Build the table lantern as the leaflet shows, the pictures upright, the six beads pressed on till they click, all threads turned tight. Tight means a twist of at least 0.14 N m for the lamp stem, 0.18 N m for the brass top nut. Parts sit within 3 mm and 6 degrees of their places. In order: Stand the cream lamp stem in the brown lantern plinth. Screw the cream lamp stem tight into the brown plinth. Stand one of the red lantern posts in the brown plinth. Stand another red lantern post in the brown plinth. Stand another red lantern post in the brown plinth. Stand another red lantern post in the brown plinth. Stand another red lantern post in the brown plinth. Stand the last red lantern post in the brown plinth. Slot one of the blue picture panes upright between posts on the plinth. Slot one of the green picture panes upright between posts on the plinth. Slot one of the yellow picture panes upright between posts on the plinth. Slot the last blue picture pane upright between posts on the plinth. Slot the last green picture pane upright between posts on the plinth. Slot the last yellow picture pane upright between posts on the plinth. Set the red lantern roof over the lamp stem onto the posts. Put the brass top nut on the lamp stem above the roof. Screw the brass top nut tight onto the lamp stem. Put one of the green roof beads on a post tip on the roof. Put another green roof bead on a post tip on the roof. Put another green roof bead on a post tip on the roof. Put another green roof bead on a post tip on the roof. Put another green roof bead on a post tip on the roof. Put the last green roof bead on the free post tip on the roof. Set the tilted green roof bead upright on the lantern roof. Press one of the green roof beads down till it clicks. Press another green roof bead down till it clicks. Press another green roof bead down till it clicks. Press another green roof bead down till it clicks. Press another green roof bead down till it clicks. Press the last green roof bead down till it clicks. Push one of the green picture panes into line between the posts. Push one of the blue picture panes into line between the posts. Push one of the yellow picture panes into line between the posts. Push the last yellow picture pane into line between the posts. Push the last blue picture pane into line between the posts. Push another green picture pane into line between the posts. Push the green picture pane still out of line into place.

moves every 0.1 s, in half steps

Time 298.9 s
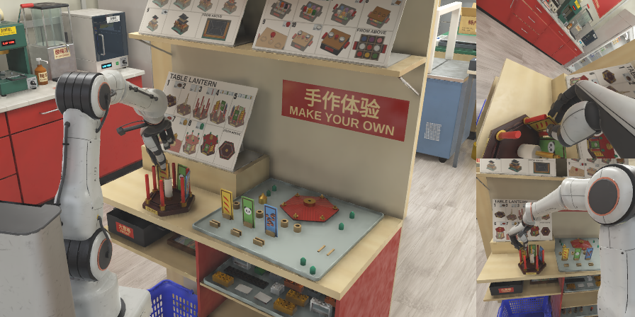C523 R435673650526596508463502593013t521550676i534583678m509583678r486557593l470556585e417577520

R505462497
R515450497500504500500
R541460489500510502500m500501500
R568478482501516506500
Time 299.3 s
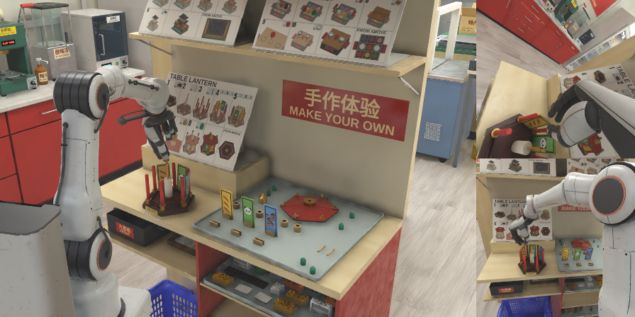C523 R439665649526596507467502594015t521549676i534584678m509584678r486557593l470556585e417576517

R592490479501522506500
R604494475501526506500
R606496475501526506500
R607494473503526507500
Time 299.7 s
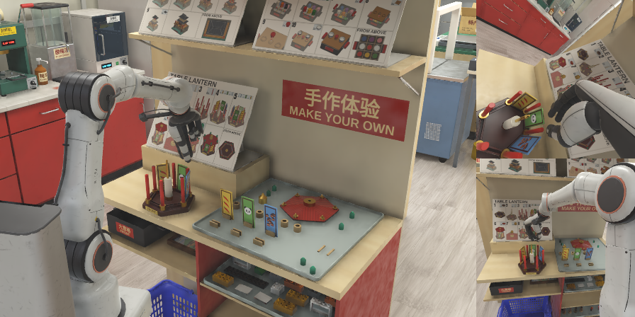C523 R461664644521598504484500599015t521549676i534584678m509585678r486557593l470556585e421576517

R604494469503526505500
R602494464501528504500
R598494457501528506500
R593496448501528506500
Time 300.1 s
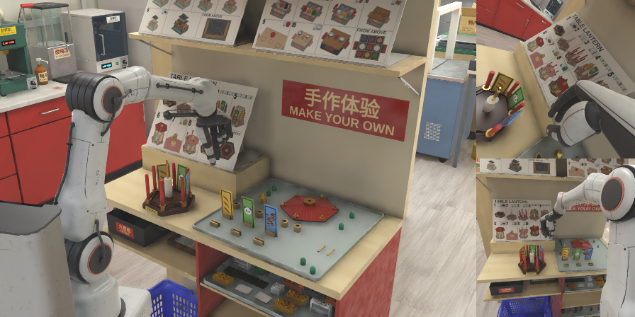C523 R483663637515599502505498600015t521549676i534584678m509585678r486557593l470556585e425577516

R589494439501528504500
R584494432501528504500
R578494423501528504500
R568494419499528506500
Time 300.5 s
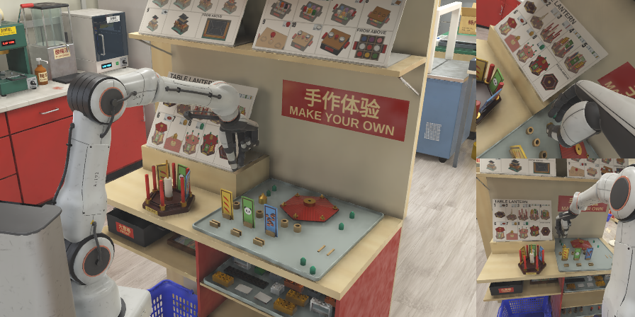C523 R501662622510599501526497597015t521549676i534584678m509585678r486557593l470556585e427576512

R563494412499526506500
R558496409499526506500
R552494406501526504500
R550494406499526504500
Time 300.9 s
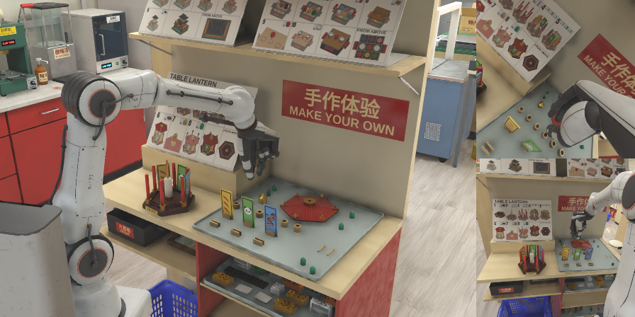C523 R515661603505600500545497589015t521549676i534584678m509585678r486557593l470556585e425575505

R550494408499524506500
R546500415499522506500
R537516434499518504500
R520532459498512502500
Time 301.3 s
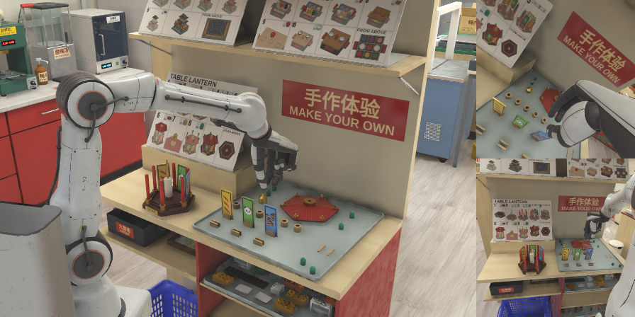C523 R525662585500600501559499580015t521549676i534584678m509585678r486557593l470556585e424574502

R508540481
R501536496
R498524500498500500500
R498510500
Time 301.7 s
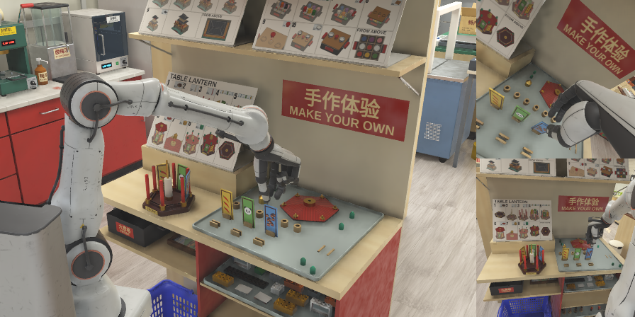C523 R526669582500600500561500579015t521549676i534584678m509585678r486557593l470556585e425575502

hold
hold
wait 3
R498498502
hold
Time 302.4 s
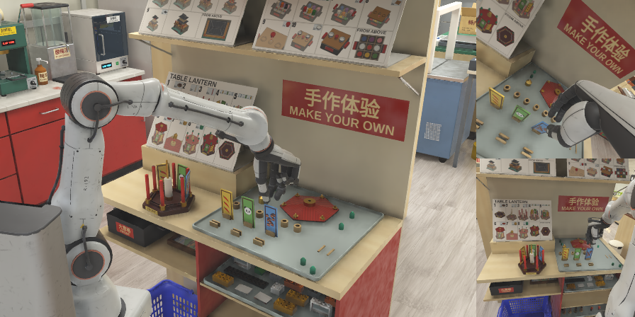C523 R526670582500600500561500579015t521549676i534584678m509585678r486557593l470556585e425575503

hold
hold
R500518498
R500536498
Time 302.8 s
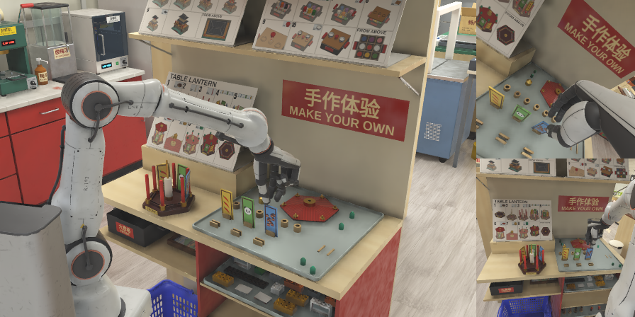C523 R526672582500600500561500579015t521549676i534584678m509585678r486557593l470556585e426575503

R500544498
R500536498
R498522498
hold
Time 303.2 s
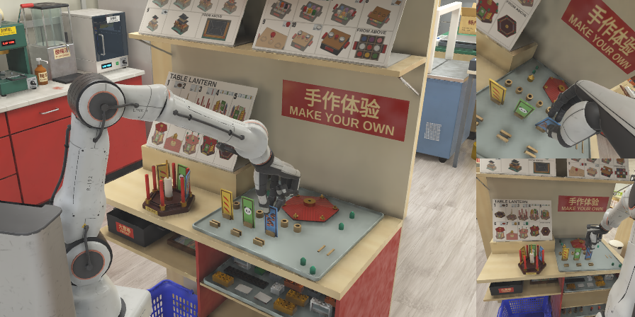C523 R526679582500600500561500579015t521549676i534584678m509585678r486557593l470556585e428575504

hold
Rt500502500i500498500m500498500
Rt500504500i500496500m500496500
Rt500504500m500496500
Rt500504500i500496500m500495500
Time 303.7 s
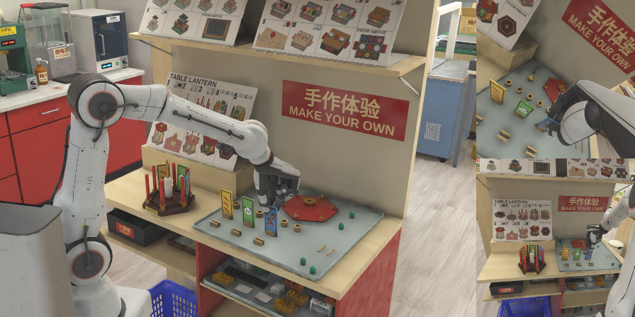C523 R526679582500600500561500579008t521552676i534581678m509581678r486557593l470556585e428575504

Rt500504500i500496500m500496500
Ri500496500m500495500
Rt500499500i499495500m500495500
Rt500502499i499500499m500500499
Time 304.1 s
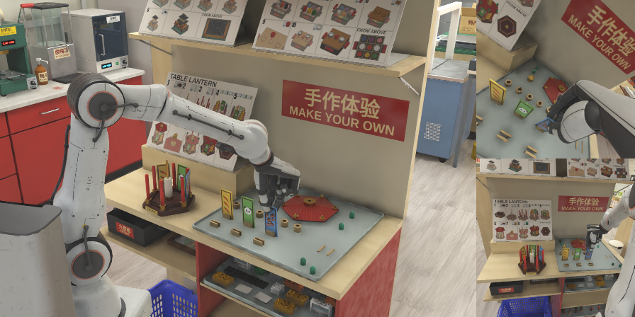C523 R526679582500600500561500579002t521553677i534577678m509576678r486557593l470556585e428575504

Rt500507498i499499499m500500499r500500498l500500498
Rt501512497i499499499m500498498r500500496l501500496
R498496500t501510497i499496499m500496498r500500496
R495482495m500495498r500500496l501501496
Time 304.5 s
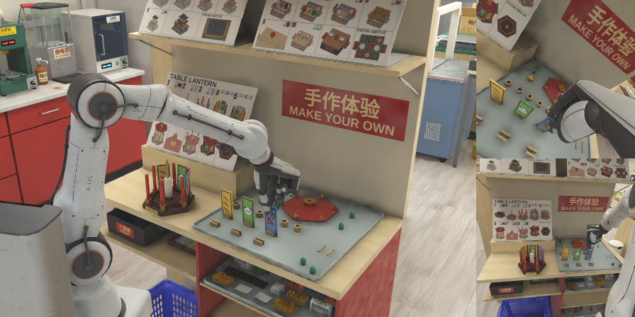C523 R526679582500600500561500579000t522556676i533578678m509578678r486557590l470556581e428575504

R492464490r500500496l501501496
R494456491r500501496
R495460495r500501496l500501497
R496476497
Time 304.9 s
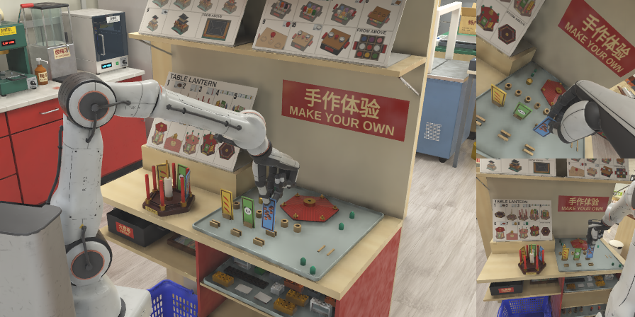C523 R525670581500600500561500579000t522556676i533578678m509577678r486558585l470557577e424574502

Ri499495498r500501496l500501497
R500500500
Rr499501497l500501497
R498496500
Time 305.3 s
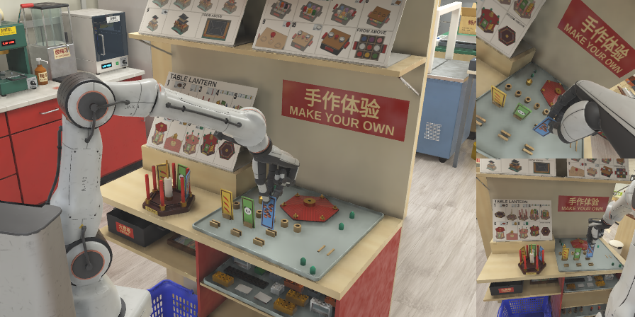C523 R525670581500600500561500579000t522556676i533577678m509577678r486559581l469558573e424574502

R489488502500502500500r499502499l500501499
R477478506500506500500
R450472515500514498500r500502499
R427472521501520496500
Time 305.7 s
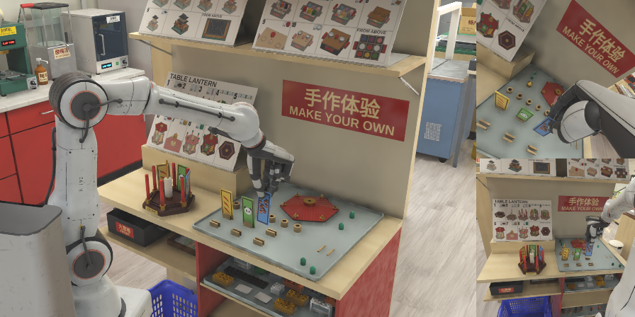C523 R519666582500600500566500575000t522556676i533577678m509577678r486560580l469559572e419574499

R414472527501522496500
R411472528500522498500
R411470528500524500500
R409470528500524500500
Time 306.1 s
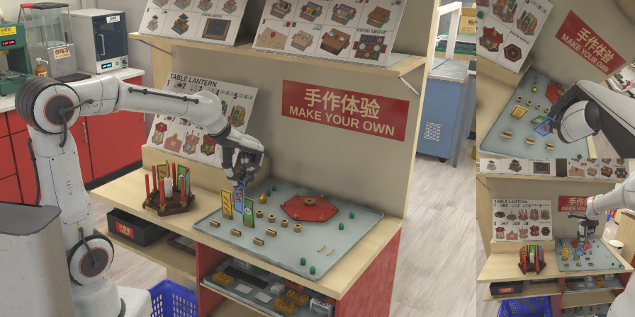C523 R500660589503600501578497563000t522556676i533577678m509577678r486561580l469559572e407574489

R406470533498526498500
R404468537498528498500
R404466543500528498500
R406466547500526500500
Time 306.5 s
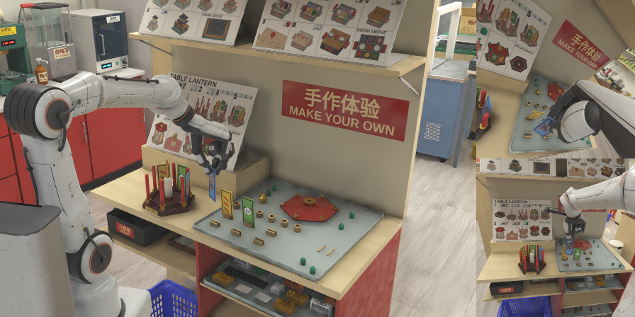C523 R480653596506600502589494545000t522556676i533577678m509577678r486561580l469559572e407574483

R405468551500526500500
R408470556500528500500
R412470559500528500500
R413470563498528502500
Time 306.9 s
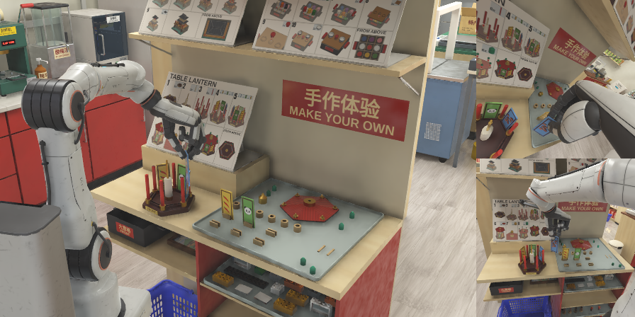C523 R460645608509600502596491525000t522556676i533577678m509577678r486561579l469559572e412573492

R416470568498528502500
R420470570500526500500
R419472572500526500500t500507498i500496499m499495497
R419474572500526500500
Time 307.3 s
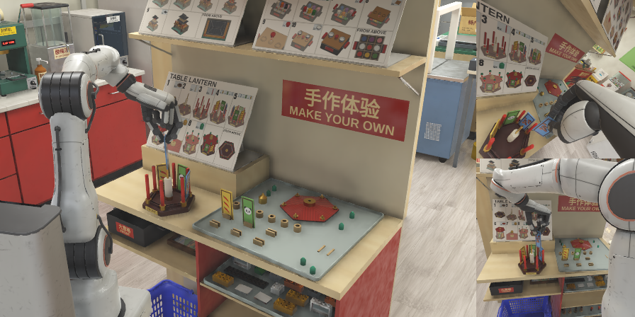C523 R442638623511599501599489504000t522556676i534578678m509577678r486561579l469559572e411575514

R422496571500526502500
R429530562500524502500
R448566547500518502500
R473594523500508502500
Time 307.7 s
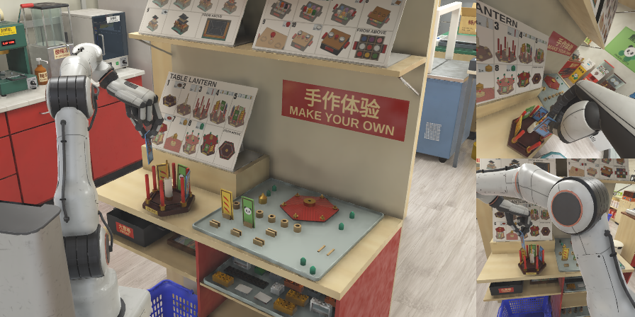C523 R427643637512599500598488486000t522556676i534577678m509577677r486561579l469559572e405583535

R491606504500502502500
R499604496
R503588496
R503562496
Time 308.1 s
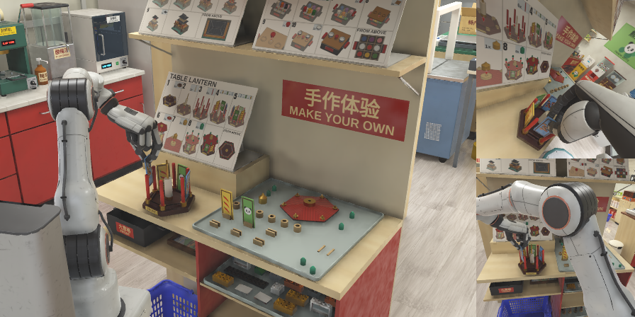C523 R426665638512599499598488486000t522556676i534577678m509577677r486561579l469559572e404586539

R501536496
R501516496
hold
hold
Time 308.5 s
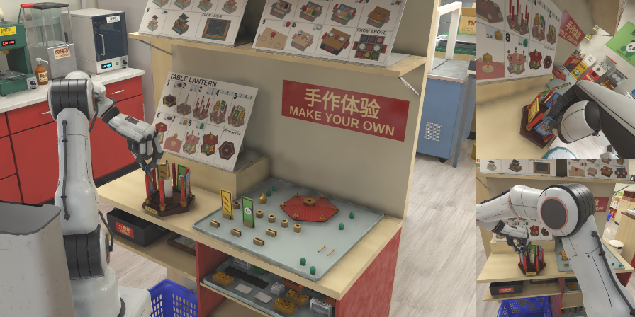C523 R425670638512599499598488486000t522556676i534577678m509577677r486561579l469559572e404586540

hold
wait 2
R503498496
R505498495
hold
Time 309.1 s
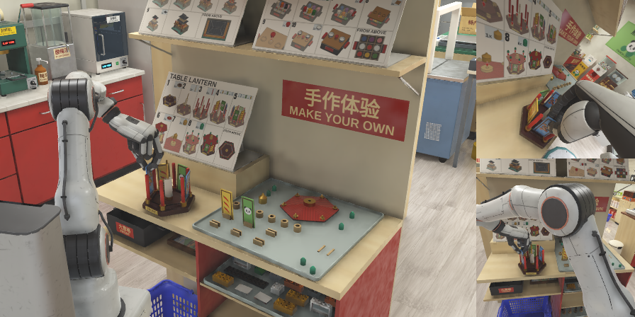C523 R426670638511599499598489486000t522556676i534577678m509577677r486561579l469559572e404586540

hold
R500498498
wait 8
R502498498502502500500m500496499
R502500498504502503500
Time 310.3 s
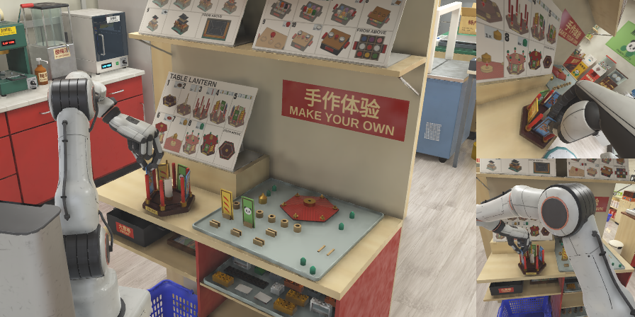C523 R426670638511599500598489485000t522556676i534577678m509577677r486561579l469559572e404586540

R502500498504500503500
R503500496
R503502496504500501500
R502504498
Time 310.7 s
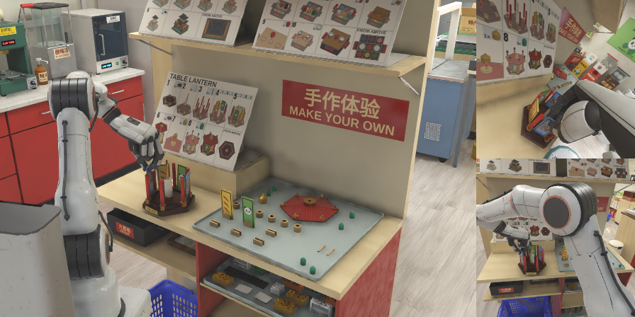C523 R426671638510599502598490485000t522556676i534577678m509577678r486561579l469559572e404585538

R500506498
R500508498
R500508498
R503498496
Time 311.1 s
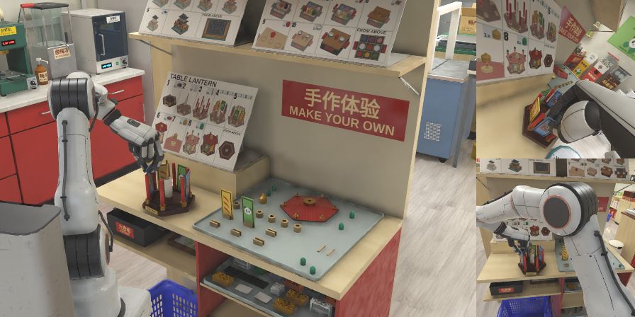C523 R426672638510599503598490485000t521556676i534577678m509577678r486561579l469559572e404585539

R503498496
hold
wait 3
R505496497
R505492497500500502500
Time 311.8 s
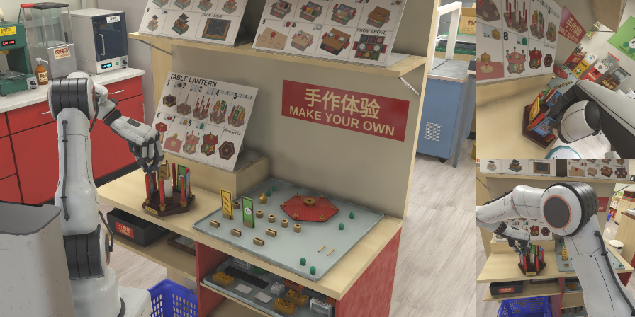C523 R426672638510599502598490485000t521556676i534577678m509577678r486561579l469559572e404585538

R502488498
R502488498502500502500
hold
R501496496
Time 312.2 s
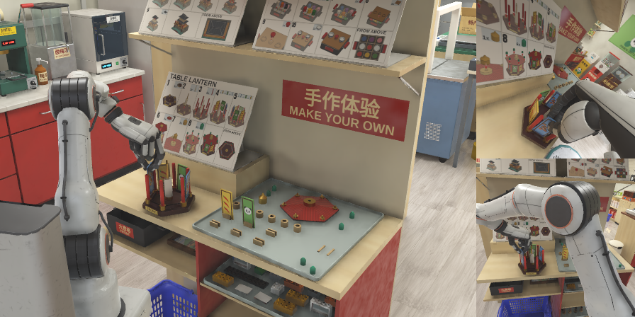C523 R427670638509600503599492485000t521556676i534577678m509577678r486561579l469559572e405585538

hold
hold
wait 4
R502500498498502500500t501507498m499495497
R500500498496502499500
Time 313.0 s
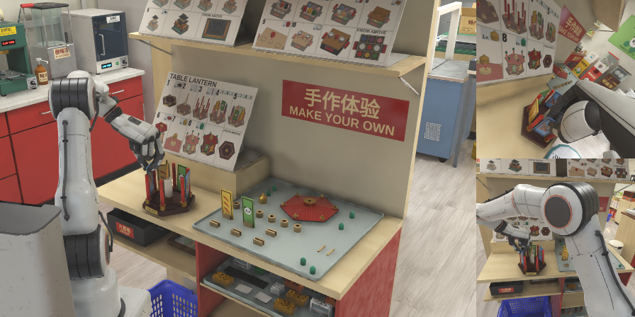C523 R427671638509600501598492484000t521556676i534577678m509577678r486561579l469559572e405585538

R500500498496500499500
R500500498496500497500
hold
R500502498498500500500
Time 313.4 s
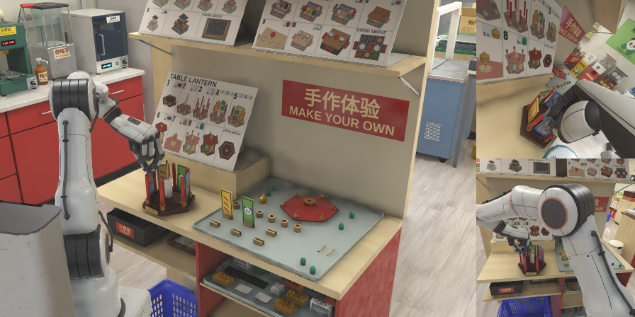C523 R426671638510599499598490484000t521556676i534577678m508577677r486561579l469559572e404586540

R500500498496500499500
R500502498
R500506498
R500508498500500498500
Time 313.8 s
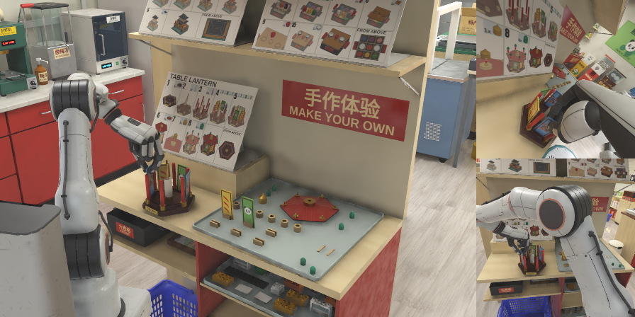C523 R426672638511599497598489484000t522556676i534577678m508577677r486561579l469559572e404587541

R500508498
R503498496
R505498495
Rm500497499
